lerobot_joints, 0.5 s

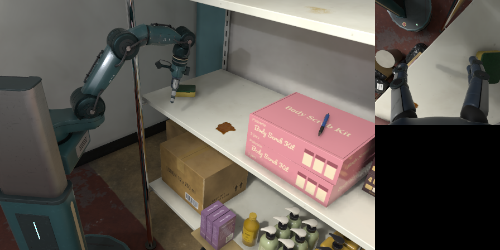R joints 68 -13 30 71 7 88 -60, 329 -397 605, 1 19 -98, 100 6 2, 106, tips 0 -63 122, 10 62 123, -10 62 123. Torso joints 684. Camera -814 -567 1174, 84 8 -53, 10 -99 0
{"j1.pos": 68.1, "j2.pos": -12.8, "j3.pos": 29.9, "j4.pos": 71.2, "j5.pos": 6.8, "j6.pos": 87.7, "j7.pos": -60.0, "grip.pos": 100, "thumb_x.pos": 0.0, "thumb_y.pos": -63.4, "thumb_z.pos": 122.3, "index_x.pos": 9.7, "index_y.pos": 62.4, "index_z.pos": 123.3, "middle_x.pos": -9.7, "middle_y.pos": 62.4, "middle_z.pos": 123.3, "t1.pos": 684.1}

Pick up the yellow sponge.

{"j1.pos": 60.4, "j2.pos": -3.4, "j3.pos": 36.2, "j4.pos": 60.9, "j5.pos": 15.8, "j6.pos": 86.4, "j7.pos": -19.9, "grip.pos": 100, "thumb_x.pos": 0.0, "thumb_y.pos": -63.4, "thumb_z.pos": 122.3, "index_x.pos": 9.7, "index_y.pos": 62.3, "index_z.pos": 123.3, "middle_x.pos": -9.7, "middle_y.pos": 62.3, "middle_z.pos": 123.3, "t1.pos": 684.1}
